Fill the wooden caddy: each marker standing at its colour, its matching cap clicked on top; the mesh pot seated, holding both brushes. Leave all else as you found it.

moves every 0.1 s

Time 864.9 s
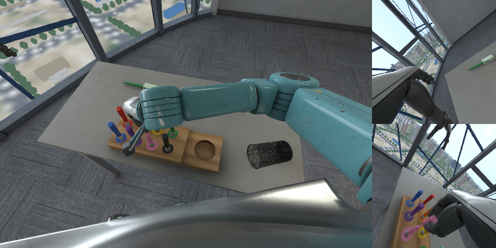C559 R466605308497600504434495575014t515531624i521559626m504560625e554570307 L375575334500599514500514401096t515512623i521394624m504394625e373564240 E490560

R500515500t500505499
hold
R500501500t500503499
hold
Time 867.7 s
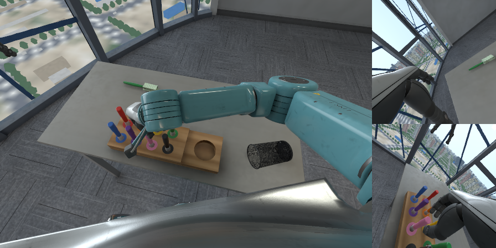C559 R467608306501600498434502575032t515523624i522571625m504570625e554571306 L375575334500599514500514401096t515512623i521394624m504394625e373564240 E490560

R507502493494500494500
R505506496496500496500
R502508498
R501510499
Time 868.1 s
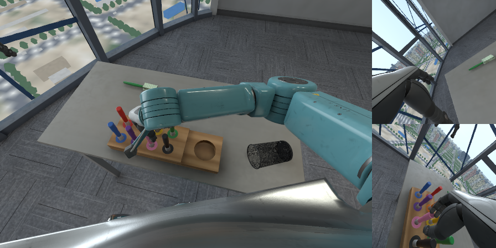C559 R469611304506600494434508574032t515523624i522570625m504570625e554572305 L375575334500599514500514401096t515512623i521394624m504394625e373564240 E490560

R501511499
R502515499
R503518499i499501501
R503517499i499503502m500503502
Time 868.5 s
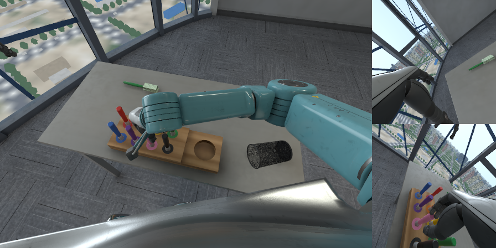C559 R468612305503600495433506574027t515523624i521565623m504566623e554573305 L375575335500599514500514401096t515512623i521394624m504394625e372564240 E490560

R504514499i499505503m500505503
R503503500i500509503m500507503
R502492501i500511503m500508504
R501492501i501509502m500506503e497492504
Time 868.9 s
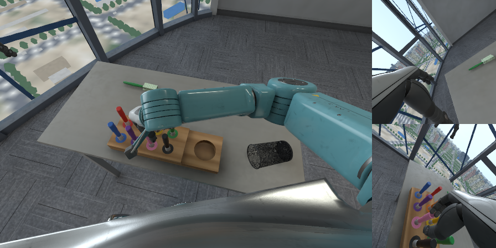C559 R469610304505600494434508574035t515523624i521573626m504573627e554572305 L375575334500599514500514401096t515512623i521394624m504394625e373564240 E490560

R500494501i500503500m500501500
Ri500498499m500498499
Ri500496499m500497498
hold
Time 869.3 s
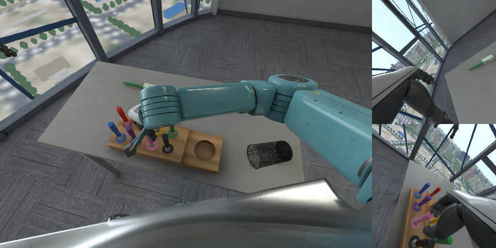C559 R469609304506600494434509574033t515523624i521571626m504571625e554571306 L375575334500599514500514401096t515512623i521394624m504394625e373564240 E490560

hold
R502491500501499500500t500497500i500503500m500503500
R506482500502498499500t500491500i500509500m500508500
R518481502504494498500t500486500i500514500m500513500
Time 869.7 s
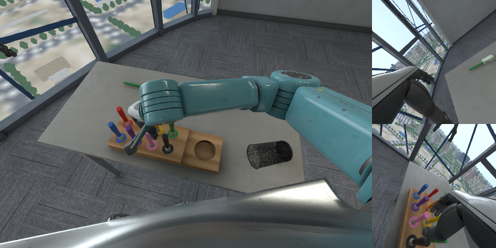C559 R471605305507600496432508573044t515518624i521577626m504576625e554569307 L375575334500599514500514401096t515512623i521394624m504394625e373564240 E490560

R530486503506491498500t500483500i500516500m500516500
R538489504508489497500t500482500i500517500m500517500
R541492504509488497500t501485500i500517500m500517500
R539495504509488497500t500486499i500513499m500514500e544486499
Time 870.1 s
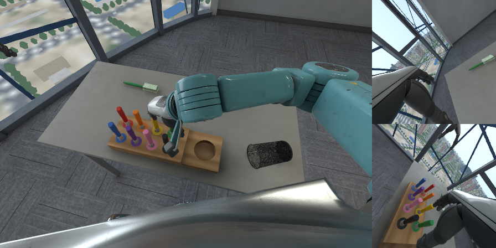C559 R487600307510599510421502561088t515496625i521600626m504598625e569565308 L375575334500599514500514401096t515512623i521394624m504394625e373564240 E490560

R535496504508489497500t500491499i500507499m500509500
R528498504506492497500
R520500503504494498500
R510501501
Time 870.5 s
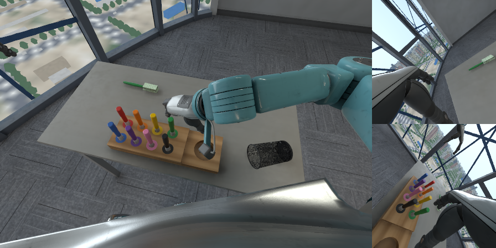C559 R498599308511598519414500552096t515490624i521604625m504604625e583560306 L375575334500599514500514401096t515512623i521394624m504394625e373564240 E490560

hold
hold
hold
R500500500 B501500494
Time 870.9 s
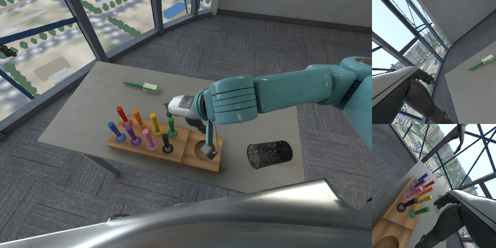C559 R498599308511598519414500552096t515490624i521604625m504604625e584560306 L375575334500599514500514401096t515512623i521394624m504394625e373564240 E490560

B503500485
B505500474
B507500463
B509500453
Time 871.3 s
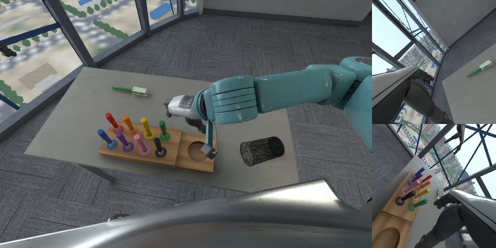C559 R498599308511598519415500552096t515490624i521604625m504604625e583560307 L375575334500599514500514401096t515512623i521394624m504394625e372564237 E490560

B511500445
B512500437
B513500431
B514499427
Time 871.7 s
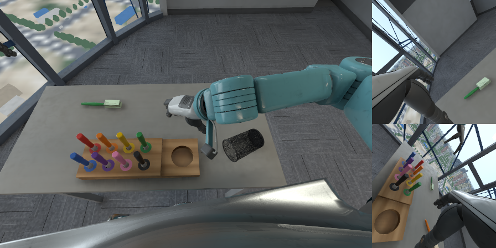C559 R498599308511598519415500552096t515490624i521604625m504604625e582560307 L375575334500599514500514401096t515512623i521394624m504394625e372564236 E490560

B514499424
B514499422
B515499422
B515499424
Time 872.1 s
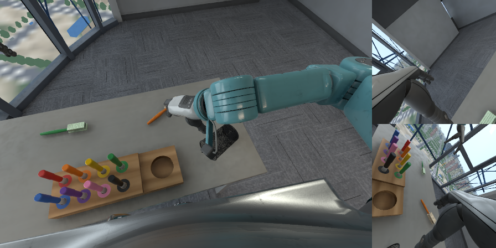C559 R498599308511598519415500552096t515490624i521604625m504604625e582560307 L375575334500599514500514401096t515512623i521394624m504394625e372564236 E490560

B514499427
B513500432
B511500438
B510500445
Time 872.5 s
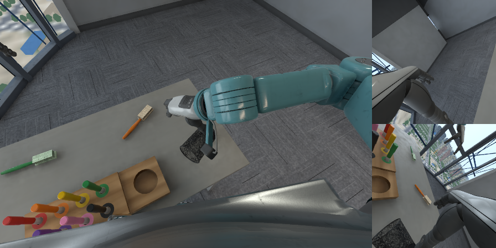C559 R498599308511598519415500552096t515490624i521604625m504604625e583560307 L375575334500599514500514401096t515512623i521394624m504394625e372564237 E490560

B509499454
B507500464
B505500474
B503500484
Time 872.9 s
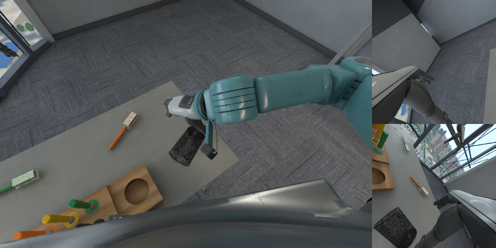C559 R498599308511598519415500552096t515490624i521604625m504604625e584560306 L375575334500599514500514401096t515512623i521394624m504394625e372564239 E490560

hold
hold
hold
hold
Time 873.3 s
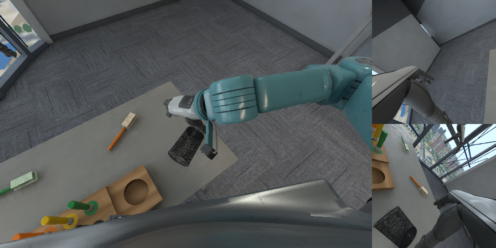C559 R498599308511598519415500552096t515490624i521604625m504604625e584560306 L375575334500599514500514401096t515512623i521394624m504394625e373564240 E490560

hold
hold
E512500
E537500
E564500
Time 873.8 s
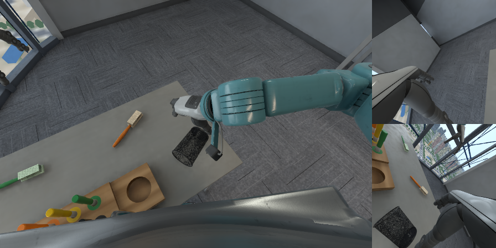C559 R505599308513598518419500559096t515490624i521604625m504604625e590560298 L384575344501599514492514401096t515512623i521394624m504394625e374564251 E494560

E577500
E567500
hold
hold
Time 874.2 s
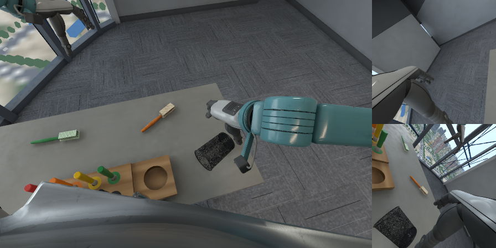C559 R525599303517598514437500578096t515490624i521604625m504604625e605560272 L418575370505599513467514407096t515512623i521394624m504394625e383564282 E510560

hold
hold
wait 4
R500503500
R501521500
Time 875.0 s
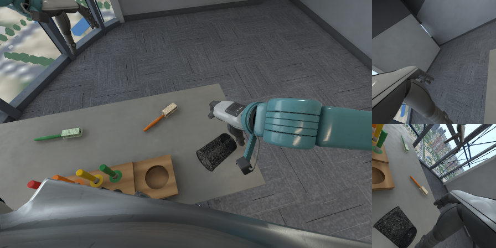C559 R526600303517598514438500579096t515490624i521604625m504604625e605560270 L419575371505599513466514407096t515512623i521394624m504394625e384564283 E510560

R501542500
R501551500
R501550500
R501541499e499515489
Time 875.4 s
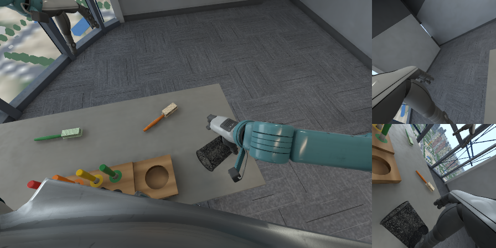C559 R526619303517598513438500579096t515490624i521604625m504604625e605570264 L419575371505599513466514407096t515512623i521394624m504394625e384564283 E510560

R501529499
R500515500
R500505500
hold
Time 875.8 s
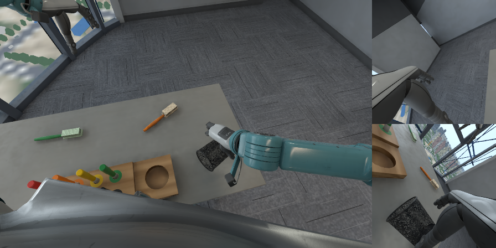C559 R526627303517598514438500579096t515490624i521604625m504604625e605573262 L419575371505599513466514407096t515512623i521394624m504394625e384564283 E510560

hold
hold
R500512500
R500524500
R500530500
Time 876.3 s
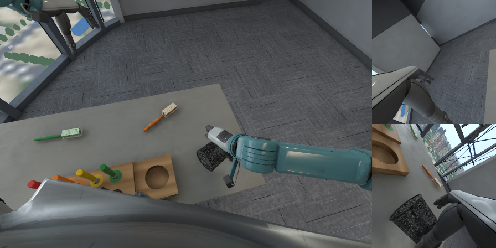C559 R526633303517598513438500579096t515490624i521604625m504604625e604575261 L419575371505599513466514407096t515512623i521394624m504394625e384564283 E510560

R500530500
R500524500
R500515500
R500507500
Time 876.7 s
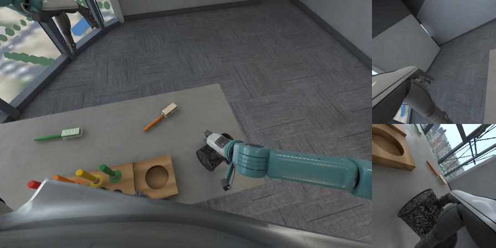C559 R526642303517598514438500579096t515490624i521604625m504604625e603579259 L419575371505599513466514407096t515512623i521394624m504394625e384564283 E510560

hold
hold
Rt500505501i500497501m500498500
Rt500510501i500491501m500492500
Rt500513501i500488501m500488500
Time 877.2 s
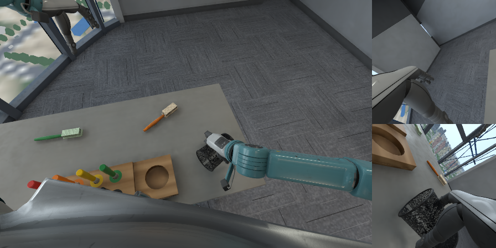C559 R526642303517598514438500579086t515497625i521597626m504599625e602579258 L419575371505599513466514407096t515512623i521394624m504394625e384564283 E510560

Rt500510500i500490500m500488500
Rt500499500i500503500m501500500
Rt500503500i500500501m500501500
Rt500512500i500493500m500497499
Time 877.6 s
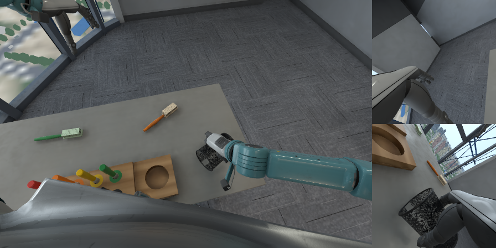C559 R526642303517598514438500579077t515502625i521594627m504594625e602579258 L419575371505599513466514407096t515512623i521394624m504394625e384564283 E510560

Rt500517500i500489500m500494500
hold
Rt501515500i499490500m500494500
hold
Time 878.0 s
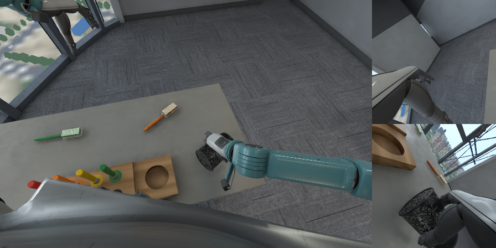C559 R526642303517598514438500579073t515504625i521592626m504592625e602579258 L419575371505599513466514407096t515512623i521394624m504394625e384564283 E510560

hold
hold
R500488500499500501500
R500476500498500503500e507486507
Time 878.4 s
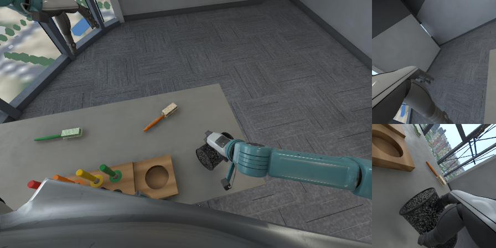C559 R526639303516598513438500579073t515504625i521592626m504592625e603578259 L420575371505599513466514407096t515512623i521394624m504394625e384564283 E510560

R501467501495500507500
R501465502491500511500
R500466502489500513500
R497470502488499514500
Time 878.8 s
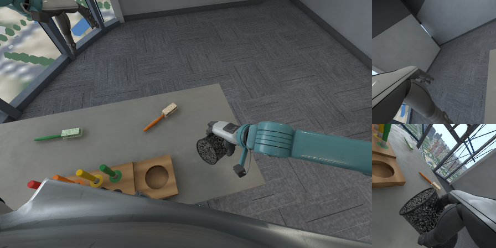C559 R526625303500600500438500579073t516504625i521592626m504592625e609569260 L419575371505599513466514407096t515512623i521394624m504394625e384564283 E510560

R490477503488499514500
R483484504488500514500
R475492503488500515500
R470497504489500515500
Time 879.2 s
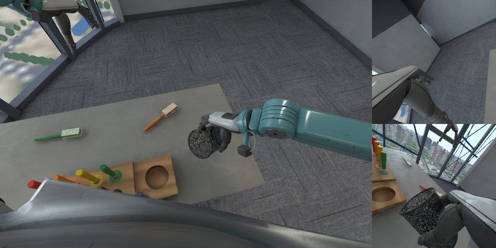C559 R517619304479596483437501578073t515504625i521592626m504592625e609566263 L419575371505599513466514407096t515512623i521394624m504394625e384564283 E510560

R468501503489500514500
R467502503489500514500e482509512
R466503503489500515500e481509511
R467504501489500515500
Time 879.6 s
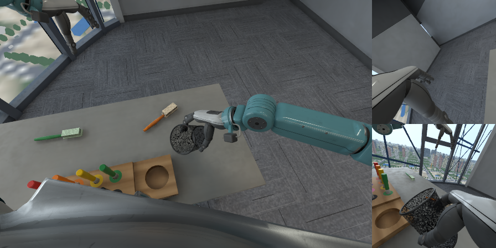C559 R502620305460586467437500578073t515504625i521592626m504592625e602570268 L419575371505599513466514407096t515512623i521394624m504394625e384564283 E510560

R469504497488500514500t499516500i500490501
R471504494488500514500
R473504490489501515500
R475504486489501515500
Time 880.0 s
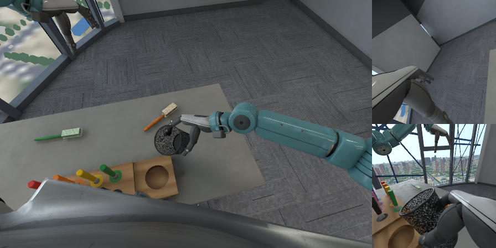C559 R489621301443568454437500578073t514504625i521592626m504592625e594577269 L420575371505599513466514407096t515512623i521394624m504394625e384564283 E510560

R477504481489500514500
R479504478489500514500
R480505474489500514500t502515500
R482505472488500514500
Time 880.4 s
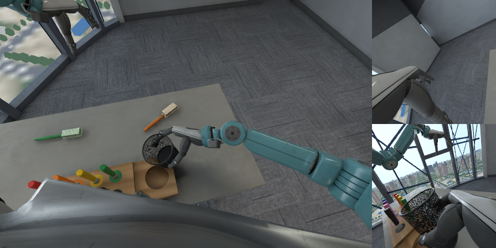C559 R479622291431547444437500578073t514504625i521592626m504592625e588587262 L420575371505599513466514407096t515512623i521394624m504394625e384564283 E510560

R483505472489500514500
R484505475490500513500
R488509481493500509500
R493512488496500505500
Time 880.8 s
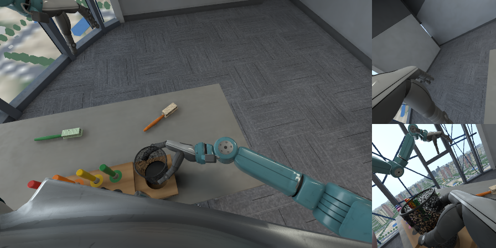C559 R473624281425528440437500578073t515504625i521592626m504592625e582597251 L420575371505599513466514407096t515512623i521394624m504394625e384564283 E510560

R497509494498500503500
R499503498499500501500
hold
hold
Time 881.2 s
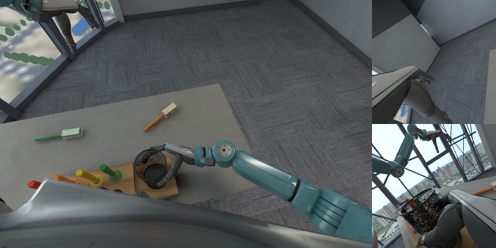C559 R473626280425526439437500578073t515504625i521592626m504592625e580599249 L420575371505599513466514407096t515512623i521394624m504394625e384564283 E510560

R501503500501500498500
R501506499502500496500
R500507499
R500506499
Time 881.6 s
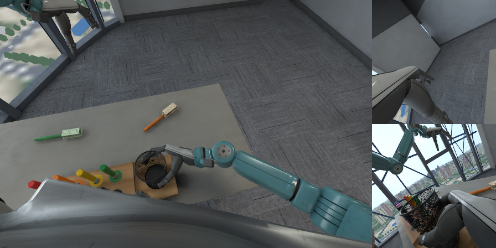C559 R473628280426529440437501578073t515504625i521592626m504592625e581598249 L419575371505599513466514407096t515512623i521394624m504394625e384564283 E510560

R500507500
R500508500
R500506500
hold
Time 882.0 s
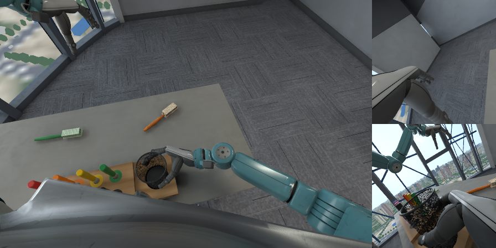C559 R473631280426529440437501578073t515504625i521592626m504592625e579599248 L420575371505599513466514407096t515512623i521394624m504394625e384564283 E510560

R500500500500500499500
hold
hold
R500504500
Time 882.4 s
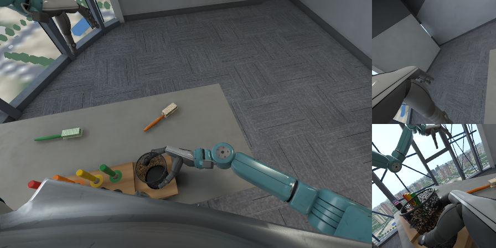C559 R473631280426530440437501578073t515504625i521592626m504592625e579599249 L420575371505599513466514407096t515512623i521394624m504394625e384564283 E510560

R500508500e497502500
R500508500e496502500
R500506500t501512500i500492500m500496500e497501500
R500504500t500504500i500497500m500499500
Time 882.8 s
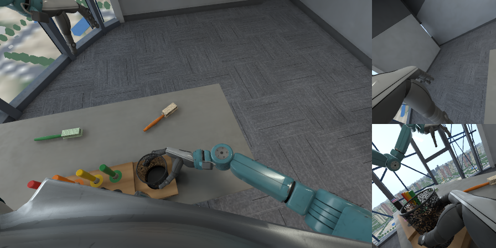C559 R473634280426530440437501578074t515503625i521592626m504592625e578600248 L420575371505599513466514407096t515512623i521394624m504394625e384564283 E510560

R500503500t500499500i500501500m500501500
Rt500499500i500502500
Rt500499500i500502500m500502500
Rt500498500i500502500m500503500
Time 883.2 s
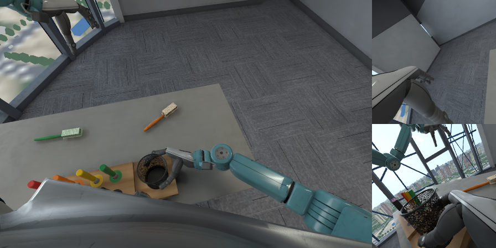C559 R473634280426530440437501578078t515501625i521594626m504594625e578600248 L419575371505599513466514407096t515512623i521394624m504394625e384564283 E510560

Rt500493500i500506500m500506500
Rt500491500i500508500m500508500
Rt501493500i500505500
Rt501496499i500502500
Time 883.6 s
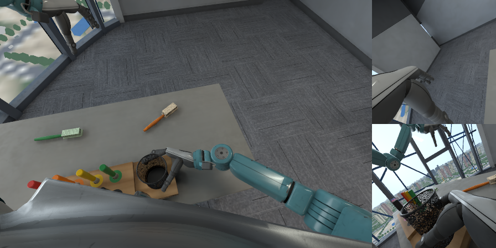C559 R473634280426530440437501578096t515492624i521603625m504602625e578600248 L419575371505599513466514407096t515512623i521394624m504394625e384564283 E510560

R501500499
hold
hold
hold
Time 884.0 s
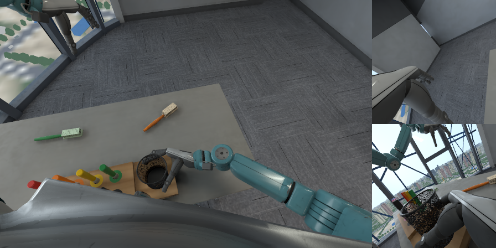C559 R473634280426530440437501578096t516491624i521603625m504602625e578600248 L419575371505599513466514407096t515512623i521394624m504394625e384564283 E510560

R506490504 L504493501500497500500t500495501i500505501m500506500
R513479509 L511489503499494501500t500489501i500511501m500511500
R525472515501501497500 L523503507498489502500t500489501i500513501m500512500
R535471518503502495500 L532523510497485502500t500488500i500511500m500512500
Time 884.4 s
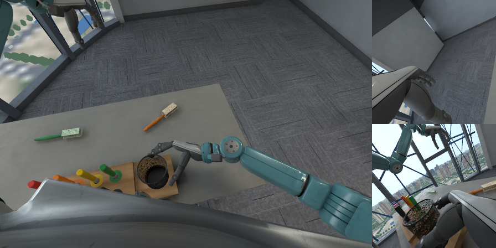C559 R481626284426533441438502578096t515491624i521603625m504602625e585596251 L426576373502599511477512403079t515501624i521407626m504406625e388564287 E510560

R543476519504503492500 L537534511497483502500t500488500i500511500m500512500
R548482519505503489500e542468507 L539537510498482503500t500488500i500511500m500512500
R550486518506504488500e541466504 L539537508498482503500t500496500i500501500m500501500
R551488517506504488500e537467498 L538537506497482502500t500487499i500507499m500504499
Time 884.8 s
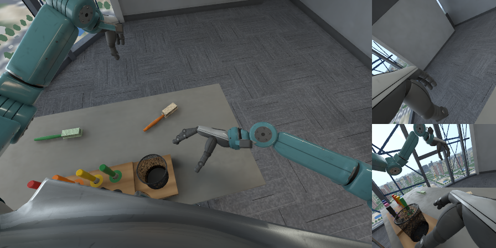C559 R501619292430549448443505582096t515491624i521603625m504602625e602583253 L442591377496600507502507400059t515489624i521416626m504416625e401572294 E510560

R551489517506504488500e533469494 L537537501497481502500t500497500i500504500m500504500
R551489518507504488500e529470492 L537537496497481503500i500501500m500501500
R551490517507504487500 L536536491497482503500t500490499i500507500m500505500
R551489517506505487500 L535535487498482503500t500501500i500501500m500502500
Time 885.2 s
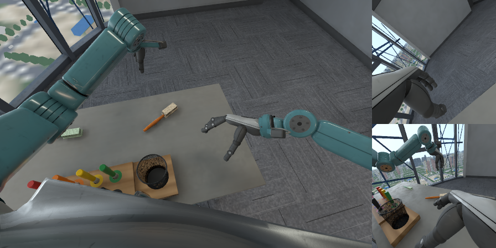C559 R524615300437566459450507586096t515491624i521603625m504602625e615570250 L457607374492600500529503404044t515480624i521423625m504421625e419578298 E510560

R551489517506506488500 L534536482498482503500
R551490517506506488500 L533536478497482503500i500497500
R551490517506506488500 L533535475497482502500
R551490517506507488500 L532534474497482502500
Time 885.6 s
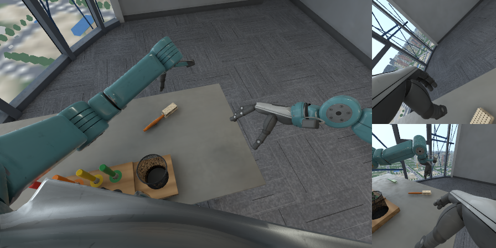C559 R546611308447579471460507591096t515491624i521603625m504602625e623560244 L471622364489599494554501416050t515486624i521421625m504421625e436584296 E510560

R551490517507507487500 L531534474497482502500
R551490517507507487500 L528531477497484502500
R550490517506507488500 L520527484498489502500
R550490517506507488500e507483490 L510522491499494501500
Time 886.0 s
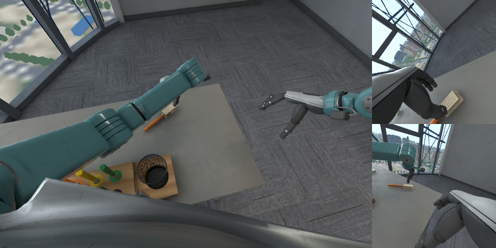C559 R568607316460590484471504596096t515491624i521603625m504602625e627553238 L481634356487598488570500428050t515486624i521421625m504421625e451587293 E510560

R550490517507508487500 L504513496
R550490517507509488500
R550491517507509489500 L500500500500500500500
R551491517507509488500
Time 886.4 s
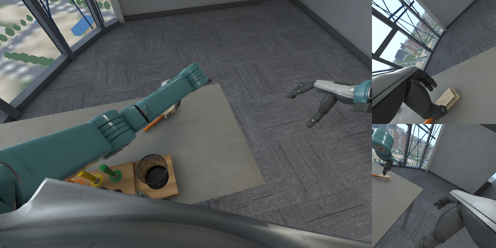C559 R590603323475597497483498599096t515491624i521603625m504602625e630547234 L482636355488598488570500429050t515486624i521421625m504421625e453587292 E510560

R550491517507509488500
R549490517507509488500
R548491516507509489500
R545492515506508490500
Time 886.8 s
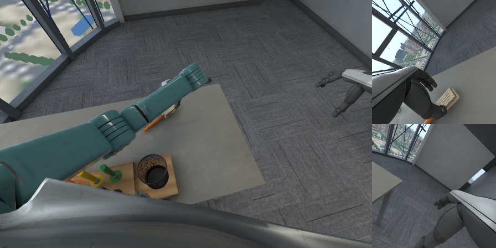C559 R612600331492599509496490599096t515491624i521603625m504602625e631546232 L482636355488598488570500429050t515486624i521421625m504421625e453587292 E510560

R536493512505507492500
R525495509504505494500
R513497505502503496500
hold
